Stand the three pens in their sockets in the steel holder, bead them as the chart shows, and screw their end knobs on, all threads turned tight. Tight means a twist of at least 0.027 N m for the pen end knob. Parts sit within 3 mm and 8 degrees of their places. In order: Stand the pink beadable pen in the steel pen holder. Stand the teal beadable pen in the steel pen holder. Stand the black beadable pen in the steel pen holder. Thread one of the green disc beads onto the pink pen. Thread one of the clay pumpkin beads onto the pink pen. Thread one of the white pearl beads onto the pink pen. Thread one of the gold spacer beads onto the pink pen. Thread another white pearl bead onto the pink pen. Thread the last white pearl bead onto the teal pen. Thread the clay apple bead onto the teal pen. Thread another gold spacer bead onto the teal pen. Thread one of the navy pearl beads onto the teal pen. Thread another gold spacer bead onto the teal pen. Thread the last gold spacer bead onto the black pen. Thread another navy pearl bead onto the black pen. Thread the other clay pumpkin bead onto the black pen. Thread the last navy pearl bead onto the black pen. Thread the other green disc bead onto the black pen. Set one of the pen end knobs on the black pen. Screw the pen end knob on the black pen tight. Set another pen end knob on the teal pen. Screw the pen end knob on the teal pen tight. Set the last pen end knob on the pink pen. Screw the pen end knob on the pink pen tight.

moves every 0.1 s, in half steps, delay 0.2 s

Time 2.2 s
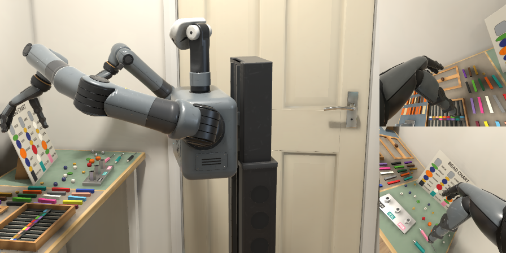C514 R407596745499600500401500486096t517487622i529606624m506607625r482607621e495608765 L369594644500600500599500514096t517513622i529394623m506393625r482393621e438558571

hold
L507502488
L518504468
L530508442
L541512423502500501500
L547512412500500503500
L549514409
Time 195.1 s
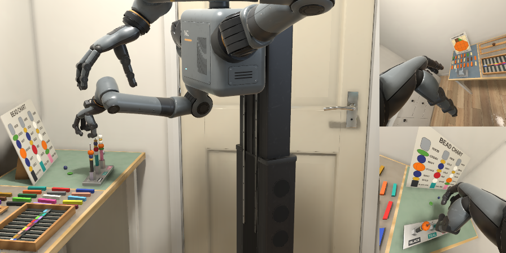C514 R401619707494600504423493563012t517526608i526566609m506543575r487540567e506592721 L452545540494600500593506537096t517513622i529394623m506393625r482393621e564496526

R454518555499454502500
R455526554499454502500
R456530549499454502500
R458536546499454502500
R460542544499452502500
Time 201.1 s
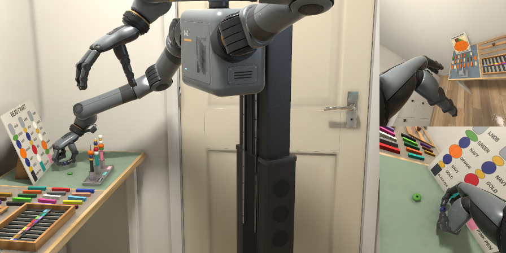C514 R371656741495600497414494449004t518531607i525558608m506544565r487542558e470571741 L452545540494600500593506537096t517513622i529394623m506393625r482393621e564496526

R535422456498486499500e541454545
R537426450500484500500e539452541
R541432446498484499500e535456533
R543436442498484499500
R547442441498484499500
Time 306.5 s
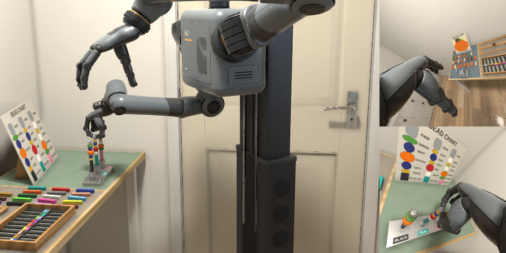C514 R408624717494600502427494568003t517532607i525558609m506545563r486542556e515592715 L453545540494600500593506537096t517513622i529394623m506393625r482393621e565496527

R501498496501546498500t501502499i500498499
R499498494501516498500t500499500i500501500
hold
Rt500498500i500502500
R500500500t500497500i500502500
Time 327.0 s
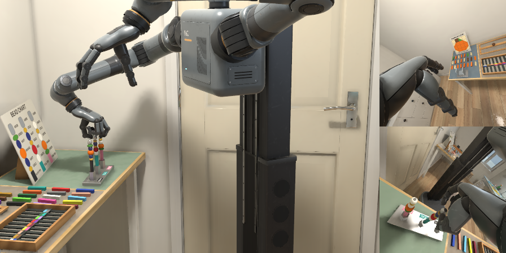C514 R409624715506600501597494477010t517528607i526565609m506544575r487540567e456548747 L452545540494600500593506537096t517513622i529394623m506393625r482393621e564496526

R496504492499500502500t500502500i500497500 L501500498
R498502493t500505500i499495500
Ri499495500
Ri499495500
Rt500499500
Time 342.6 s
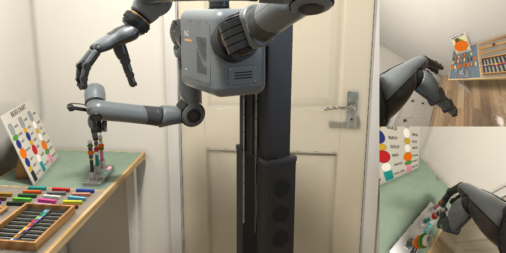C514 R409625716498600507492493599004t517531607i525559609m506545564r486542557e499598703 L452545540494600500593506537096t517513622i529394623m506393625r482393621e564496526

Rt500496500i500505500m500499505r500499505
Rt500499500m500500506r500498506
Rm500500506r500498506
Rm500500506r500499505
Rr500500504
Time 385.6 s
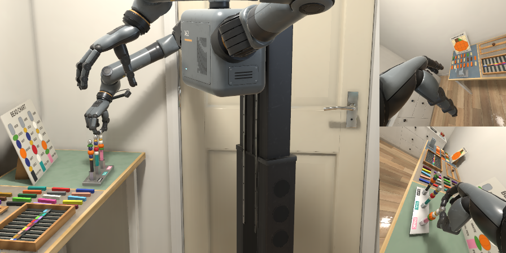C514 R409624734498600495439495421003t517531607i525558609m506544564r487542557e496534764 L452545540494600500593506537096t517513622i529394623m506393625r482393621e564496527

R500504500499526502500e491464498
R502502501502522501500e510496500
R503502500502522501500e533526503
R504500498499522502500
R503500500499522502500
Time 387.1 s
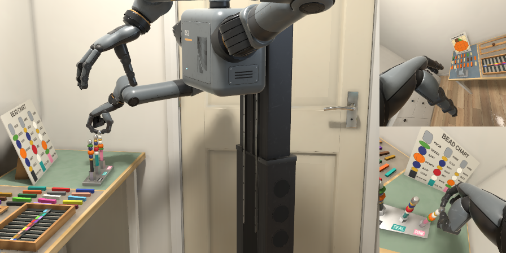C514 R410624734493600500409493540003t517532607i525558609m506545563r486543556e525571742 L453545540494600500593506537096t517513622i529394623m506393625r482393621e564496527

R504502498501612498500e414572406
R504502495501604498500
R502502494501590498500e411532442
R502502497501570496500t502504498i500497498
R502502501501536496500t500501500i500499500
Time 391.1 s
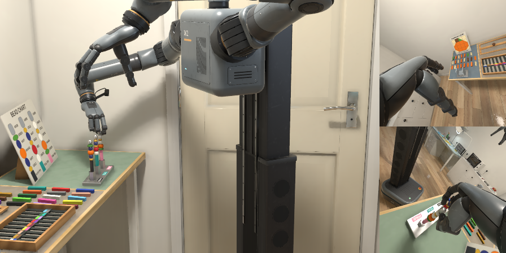C514 R409624732503600495550494414011t517527608i526565609m506544575r487540567e477549757 L452545540494600500593506537096t517513622i529394623m506393625r482393621e564496527

R503500502502440497500
hold
hold
hold
hold
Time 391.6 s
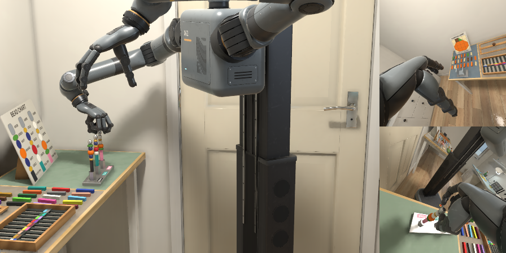C514 R410624732506600498589493455011t517527608i526565609m506544575r487540567e465548752 L452545540494600500593506537096t517513622i529394623m506393625r482393621e564496527

hold
R497502498502500501500
Rt501502500i500497500
R498502499t500505500i499495500
hold
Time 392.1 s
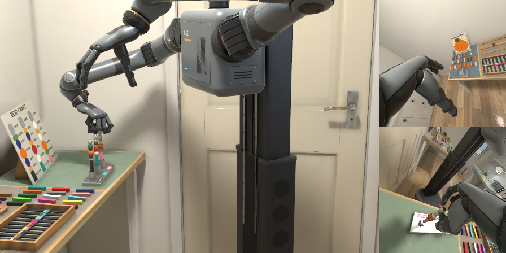C514 R410624731506600499589494455011t517527608i526565609m506544575r487540567e464549752 L452545540494600500593506537096t517513622i529394623m506393625r482393621e564496527

Ri500495500
Ri499495500
Rt501497499i500499499
Rt501500499i500498498m500500499r500500499
Rt501504498i500497497m500500497r500500497
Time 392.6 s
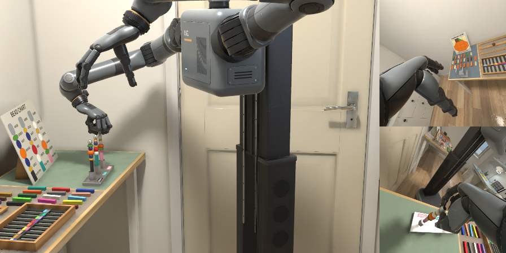C514 R410625731506600499589494455004t517531608i525559610m506544575r487540567e464549752 L452545540494600500593506537096t517513622i529394623m506393625r482393621e564496527

R499500502500504500500
R499498502500530500500t500505498i499495498m500500497r500500497
R499498502500560500500m500500497r500500497
R500500503500586500500t501505499m500500497r500500497e546482526
R499500504499604502500m500500497r500500497
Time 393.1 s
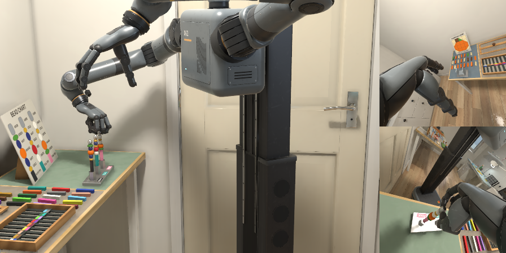C514 R409625731506600498580494441003t517531607i525558608m506544571r487540563e465549752 L452545540494600500593506537096t517513622i529394623m506393625r482393621e564496527

R498498506499610502500m500500497r500500497
R501498506500610500500m500500497
R499500504500610500500m500500497r500501498e593466528
R499500504499610502500
R499500504500602503500m500501498r500501499e579450517
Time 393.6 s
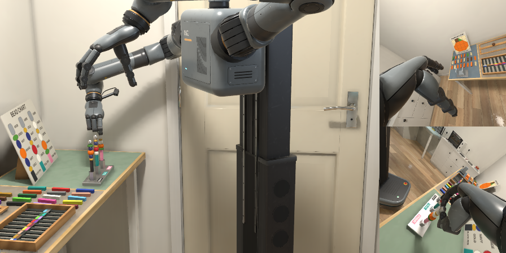C514 R409625733502600495506495400003t516532607i525558608m506544567r487540559e483543761 L452545540494600500593506537096t517513622i529394623m506393625r482393621e564496527

R501500506502592501500e544430512
R500500503500574503500m500501498r500501499
R501500498498546503500
R501500498499528502500e486450499
R502500501500524500500e488470498
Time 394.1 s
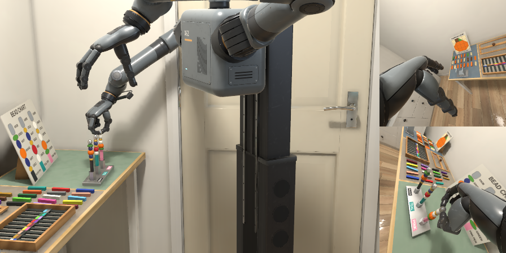C514 R409624734496600496423495437003t516532607i525558608m506545564r487542557e498527765 L452545540494600500593506537096t517513622i529394623m506393625r482393621e564496527

R503502500500522500500e519504502
R504500498499522502500e547544502 Le500502500
R501498498499522502500
R500500500502522501500
R500500500502522501500e554568487
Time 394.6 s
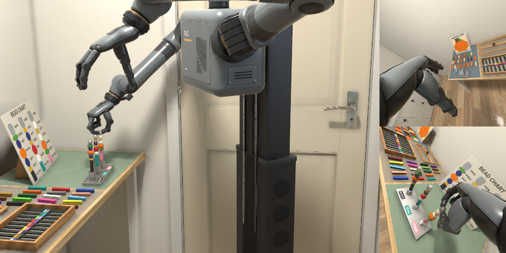C514 R409624734496600496411494455003t516532607i525558608m506545563r487542557e501524765 L452545540494600500593506537096t517513622i529394623m506393625r482393621e564496527

R500500500499526502500
R502500501500542500500
R502498501500560500500
R503500500502570501500
R503500500502584501500
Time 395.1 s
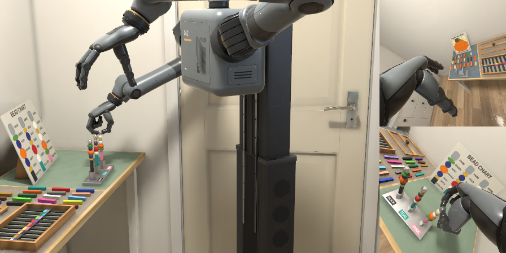C514 R409625734494600497401494486003t516532607i525558608m506545563r487542557e517547759 L452545540494600500593506537096t517513622i529394623m506393625r482393621e564496526

R504500501501598498500e503624393
R504500498501608498500
R502500497503610500500
R502500497503610500500e421576407
R502502497501610498500e405554427
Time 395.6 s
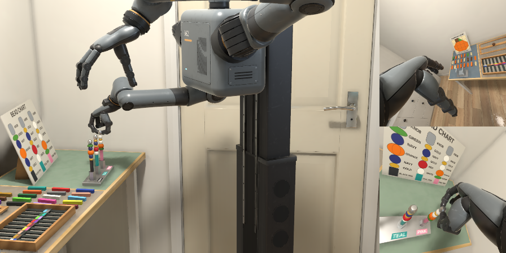C514 R410625734494600502420494560003t516532607i525558608m506545563r487542557e523581732 L452545540494600500593506537096t517513622i529394623m506393625r482393621e564496526

R502500497501598498500
R502500497502580497500i500496499r500501499
R501500498501550496500t501502499i500498499r500501500
R500500500t500499500i500501500r500499500
R502500501r500499501
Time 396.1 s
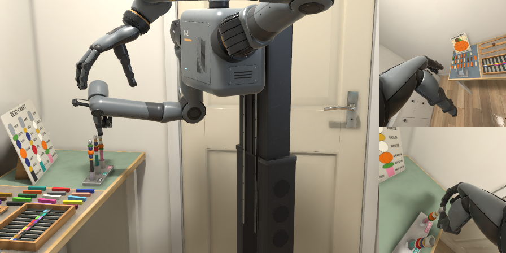C514 R411625733498600507506494600003t516532607i525558609m506545563r486543556e501596710 L452545540494600500593506537096t517513622i529394623m506393625r482393621e564496527

R503500502500500500500t500498500i500502500
Rt500497500i500502500
Rt500495500i500504500
Rt500497500i500504500m500499502r500500501
Rt501499500m500499506r500499505
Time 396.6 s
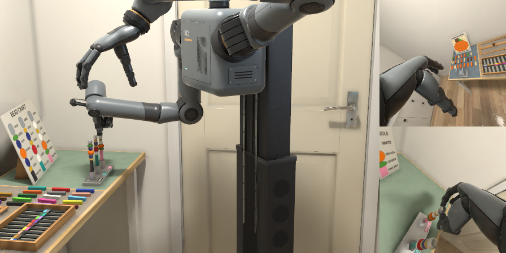C514 R412625733498600507510494599008t516529607i525561609m506545563r487542557e498596708 L452545540494600500593506537096t517513622i529394623m506393625r482393621e564496527

R500500500t501501500i500502500r500499505
R500500500500498500500m500500506r500499506
R498500503500466500500m500500506r500499505e532490533
R496500505500424500500m500500505
R499500504500400500500m500500504e595456586
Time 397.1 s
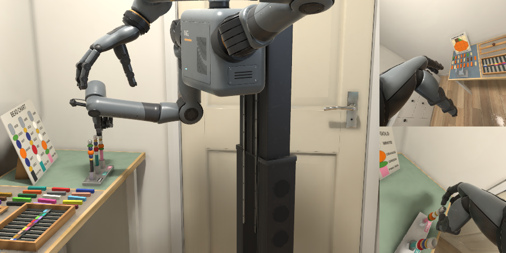C514 R411625733498600506506494600010t517527607i526565609m506544570r487541563e498596709 L452545540494600500593506537096t517513622i529394623m506393625r482393621e564496526

R500498503500388500500r500500501
R499498502499384502500e588416601
R496500502497382500500
R496498499497384500500e537380611
R494498498498386503500
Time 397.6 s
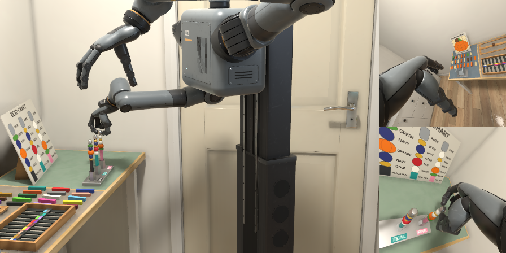C514 R410625734495600504427494568010t517528607i526565609m506544575r487540566e520582732 L453545540494600500593506537096t517513622i529394623m506393625r482393621e564496527

R494496498498406503500
R497496498496432502500
R498498499497446500500e450400550
R498498499499450502500e441412535
R498498499500450500500e421400529
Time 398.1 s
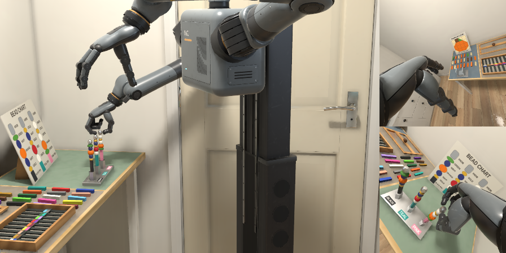C514 R409625734495600498403494477010t517528607i526565609m506544575r487540566e518548758 L452545540494600500593506537096t517513622i529394623m506393625r482393621e564496526

R497500500498456499500e427414518
R497500500498460499500e461478504
R500498497500460500500e498538496
R501496496500460500500
R502500497498460499500
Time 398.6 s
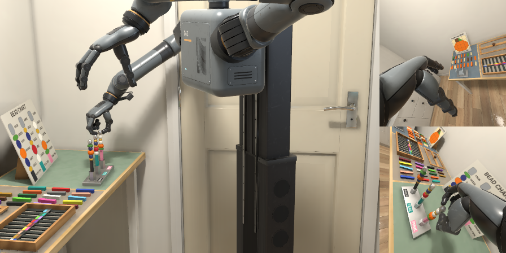C514 R408625734496600496421494439010t517528607i526565609m506544575r487540566e503529765 L452545540494600500593506537096t517513622i529394623m506393625r482393621e564496527

R498500499498452499500
R498500496501422498500
R499502494501396498500
R499500494500384500500e392526481
R499500494500382500500
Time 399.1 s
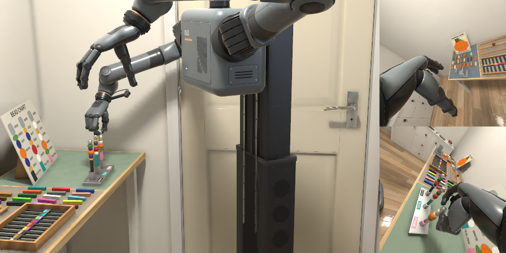C514 R409625733499600495467495406010t517528607i526565609m506544575r487540566e498542762 L453545540494600500593506537096t517513622i529394623m506393625r482393621e564496526

R502498497501382498500e397512469
R504498498502386497500
R504498501504392498500e428506468
R504498501503410500500
R503500502503452500500
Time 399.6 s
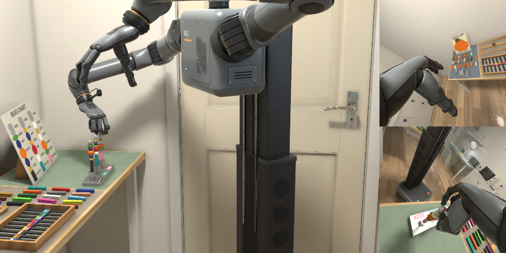C514 R410625731505600496569494428010t517528607i526565609m506544575r487540566e471548755 L452545540494600500593506537096t517513622i529394623m506393625r482393621e564496527

R502502501503486500500
hold
hold
hold
Rt500501500i500499500
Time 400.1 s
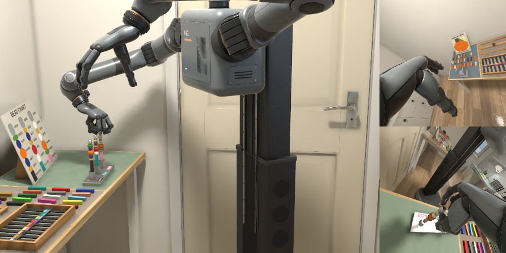C514 R410625732505600499588495453010t517528607i526565609m506544575r487540566e465548752 L452545540494600500593506537096t517513622i529394623m506393625r482393621e564496527

Rt500505500i499495500
hold
Ri499495500
Ri499495500
Rt501499499i500498499m500500499
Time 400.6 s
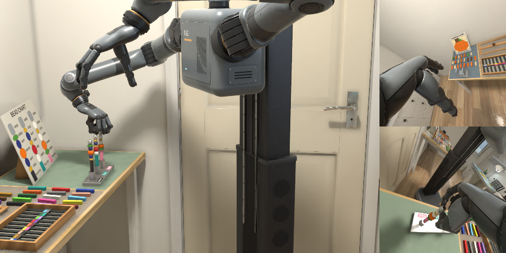C514 R410625732505600499588495453004t517531608i525561609m506544575r487540566e465548752 L452545540494600500593506537096t517513622i529394623m506393625r482393621e564496527

Rt501503498i500495497m500500497r500500498
Rt501507496i499493495r500500497
Rm500500497
R500498500500520500500t501509497i499492497m500500497r500500497
R499498502500550500500m500500497r500500497
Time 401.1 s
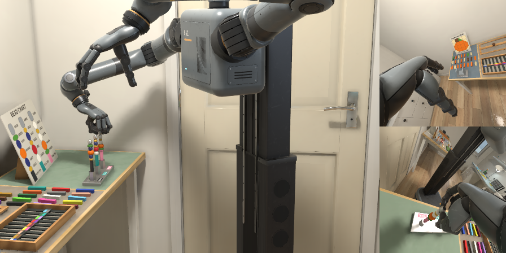C514 R410625732505600499588495453003t517531607i525558608m506544572r487540564e465548752 L452545540494600500593506537096t517513622i529394623m506393625r482393621e564496526

R498500503500578500500m500500497
R498500503500598500500t503509497m500500497r500500497
R498500503499606502500e571476533
R499500504499608502500i499492496m500500497r500501497
R499500504497606500500
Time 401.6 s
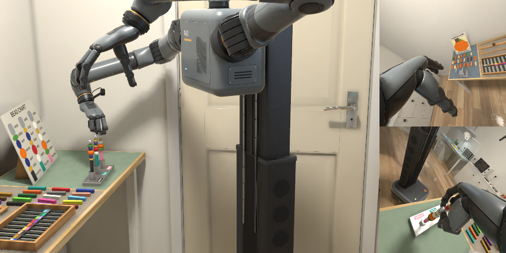C514 R409625732504600497541496409002t516532607i525557609m506544568r487540560e473547756 L452545540494600500593506537096t517513622i529394623m506393625r482393621e564496527

R499500504499608502500m500500497r500501498e591466524
R499500504499604502500
R501500506500598503500e563436514
R501500506500582503500m500501499r500501499
R500500500499554502500
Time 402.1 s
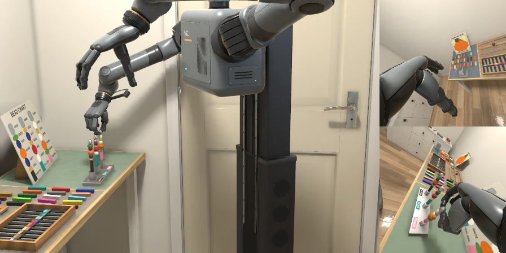C514 R409625734498600495446495416002t516532607i525557609m506544564r487541557e496538763 L452545540494600500593506537096t517513622i529394623m506393625r482393621e564496526

R500500497499532502500
R500502503502526501500e486456499
R502502501500524500500e507488501
R504500498499524502500
R503498500499524502500
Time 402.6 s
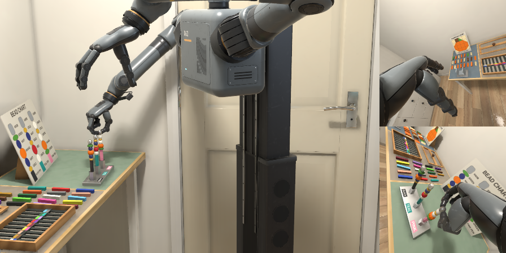C514 R408625734496600497416495446002t516532607i525557609m506545563r487542556e497521765 L452545540494600500593506537096t517513622i529394623m506393625r482393621e564496526

R502500501499524502500
R500500500499528502500
R500498500502542501500
R498498499502558501500
R498496499499568502500
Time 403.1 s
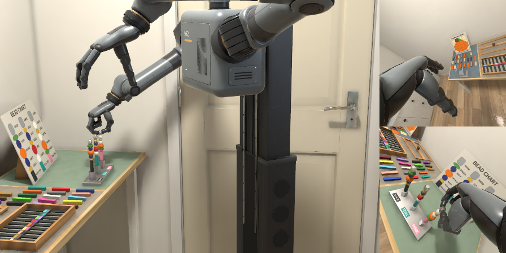C514 R409625734494600497405494470002t516532607i525557609m506545563r487542556e512537763 L452545540494600500593506537096t517513622i529394623m506393625r482393621e564496527

R501498498500582500500
R503500500500596500500
R503500500502606501500e482614384
R503500500503606500500
R504502498501594498500
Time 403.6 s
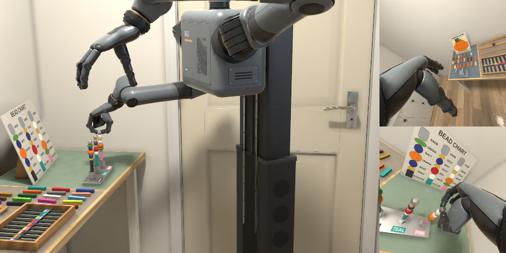C514 R410624734493600500411493546002t516532607i525557609m506545563r487542556e525575739 L452545540494600500593506537096t517513622i529394623m506393625r482393621e564496526

R502502497501578498500
R501500498501548498500e457526464
R502500501501518498500
hold
hold
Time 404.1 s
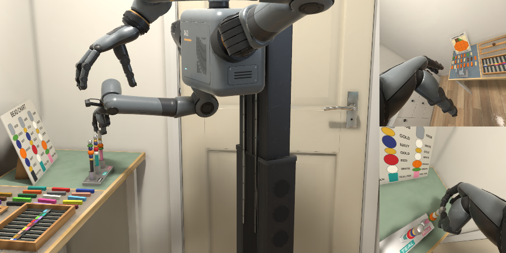C514 R410624734494600505460493592002t515533607i525557609m506545563r487542556e513592717 L452545540494600500593506537096t517513622i529394623m506393625r482393621e564496527

hold
Rt505508497i499491494r500501500
R500502500500506500500
R503502500501520498500
R504502498500526497500
R501502498498516499500
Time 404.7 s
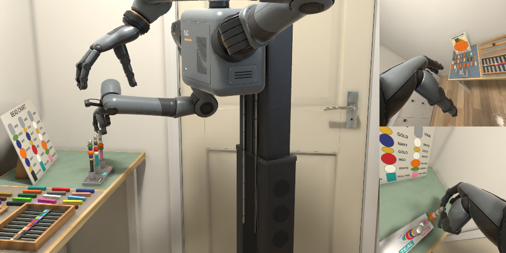C514 R411624734495600505462493592002t516533607i525557609m506545563r486543556e512592717 L452545540494600500593506537096t517513622i529394623m506393625r482393621e564496526

hold
hold
R503502500501516498500
R501502498501530498500
R498502499500522500500
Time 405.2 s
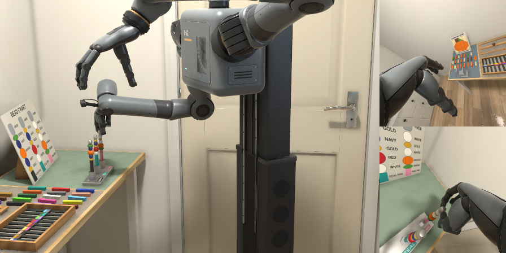C514 R411624734496600505473494596002t516532607i525557608m506545563r486543556e509594714 L452545540494600500593506537096t517513622i529394623m506393625r482393621e564496526

hold
hold
hold
R501502498500516500500
R501502498500528500500
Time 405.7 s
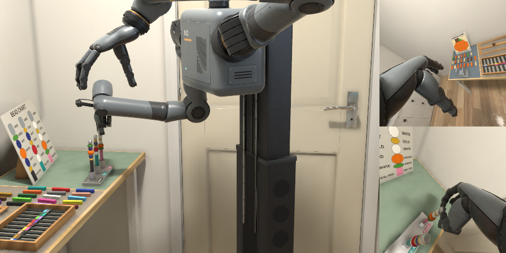C514 R411624734497600506487493599002t515532607i525557608m506545563r486543556e505595711 L452545540494600500593506537096t517513622i529394623m506393625r482393621e564496526

R500502497501520498500
hold
hold
hold
Rt506508497i499493497
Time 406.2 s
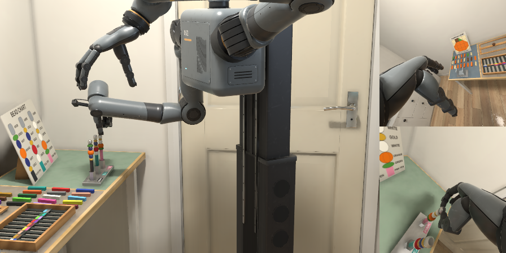C514 R411624734498600507501493600002t515532607i525557608m506545563r486543556e501596707 L452545540494600500593506537096t517513622i529394623m506393625r482393621e564496526

R500504500t504506498i499495498
Rt501502499i500498499
Rt499499500i500501500
Rt499498500i500501500
Rt499498500i500502500
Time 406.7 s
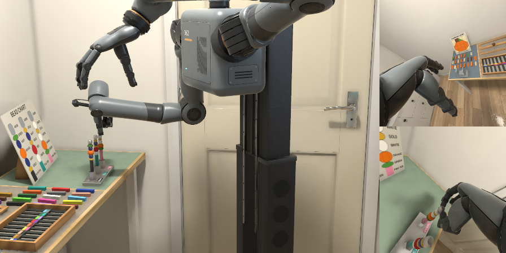C514 R412624734498600507501493600002t516532607i525557608m506545563r486543556e501596707 L452545540494600500593506537096t517513622i529394623m506393625r482393621e564496526

Rt499497500i500503500
Rt500495500i501506500m500500502r500499502
R502498501t501497500m500499505r500499505
Ri500504501m500500506r500499505
Rt502500501m500500506r500499505
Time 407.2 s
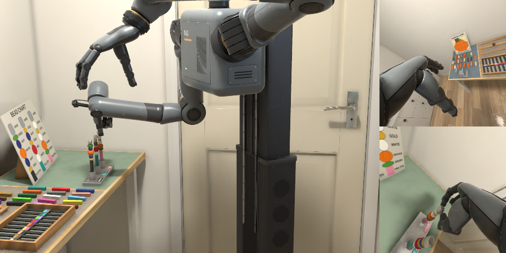C514 R412625734498600507501493600008t515529607i525561608m506545564r486543557e501596707 L452545540494600500593506537096t517513622i529394623m506393625r482393621e564496526

Rm500500506r500499505
Rm500499505r500499504
Rr500499503
Rm500500502
Rm500500501
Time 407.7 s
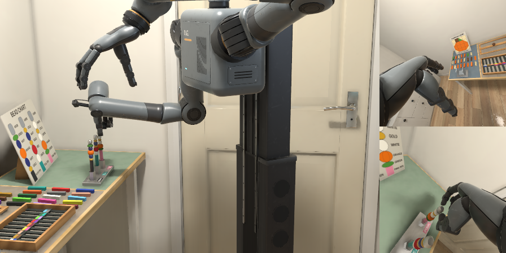C514 R412625734498600507501493600011t517527608i526564609m506544573r487541565e501596707 L452545540494600500593506537096t517513622i529394623m506393625r482393621e564496526

R498500499r500500501
R494500498
R489500494
hold
hold
hold
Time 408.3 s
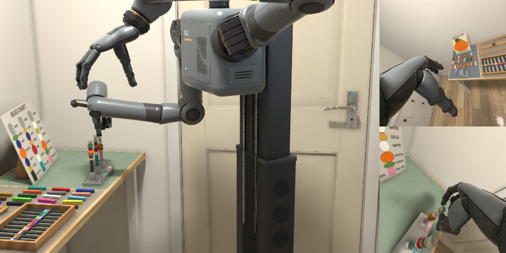C514 R410625733498600507501493600011t517527608i526564609m506544575r487540567e500597707 L452545540494600500593506537096t517513622i529394623m506393625r482393621e564496526

Rt500505500i499495500
hold
Ri500495500
Ri499495500
Rt500499499i500498499
Rt501501498i500497498m500500498r500500498
Rt501504497i500497497m500500497r500500497
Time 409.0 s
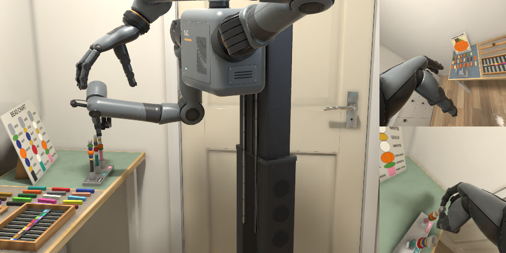C514 R410625733498600507501493600004t517531608i525560609m506544575r487540567e499597707 L452545540494600500593506537096t517513622i529394623m506393625r482393621e564496526

hold
R502498501t501506498i500495498m500500497r500500497
R506498505m500500497r500500497e505498509
R508500503t500502499i500498499m500500499r500500499
R504500501t500499500i500500499m500500502r500500502
R502500501i500501500
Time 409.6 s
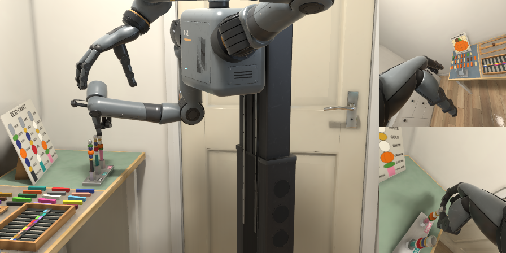C514 R411625733498600507501493600003t517531607i525558608m506544571r487540563e500596708 L452545540494600500593506537096t517513622i529394623m506393625r482393621e564496526

Rt500498500i500502500
Rt500497500i500503500
Rt500496501i500503500
Rt500498500i500504500
Rt501500500m500500501r500500501
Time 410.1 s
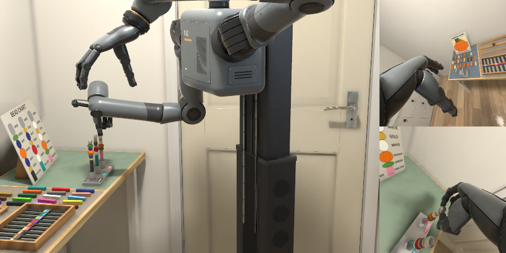C514 R411625734498600507501493600007t517529607i525560608m506544572r487540564e501596708 L452545540494600500593506537096t517513622i529394623m506393625r482393621e564496526

Rm500500502r500500502
Rt500501500
hold
Rm500500501
hold
R500488500
R500468500
